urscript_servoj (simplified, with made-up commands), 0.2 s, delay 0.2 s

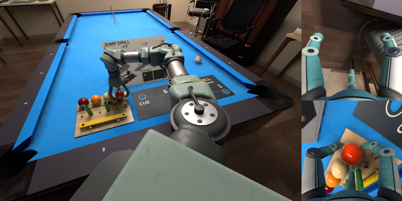R joints 79 63 -86 90 -127 101 37, 493 -434 40, 0 0 -100, -74 67 0, 64, tips 0 -40 146, 34 20 146, -35 20 146. L joints 117 52 -101 122 -106 110 -57, 396 239 225, 0 0 -100, 0 -100 0, 142, tips 0 82 147, 71 -41 147, -71 -41 147. Torso joints 286. Base. Head -60 47. Camera 65 -70 556, 34 -59 -73, -87 -50 0
right: servoj([1.3746, 1.1030, -1.4976, 1.5623, -2.2091, 1.7633, 0.6485])
right: rq_move(141)
right: set_thumb([0.000, -0.040, 0.146])
right: set_index([0.034, 0.020, 0.146])
right: set_middle([-0.035, 0.020, 0.146])
left: servoj([2.0371, 0.9107, -1.7598, 2.1317, -1.8580, 1.9205, -0.9964])
left: rq_move(0)
left: set_thumb([0.000, 0.082, 0.147])
left: set_index([0.071, -0.041, 0.147])
left: set_middle([-0.071, -0.041, 0.147])
set_torso([0.286])
set_base([0.000, 0.000, 0.0000])
set_head([-1.0499, 0.8198])

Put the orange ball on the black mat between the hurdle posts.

right: rq_move(155)
right: set_thumb([0.000, -0.037, 0.146])
right: set_index([0.030, 0.018, 0.147])
right: set_middle([-0.032, 0.018, 0.147])
set_base([0.000, 0.000, 0.0001])
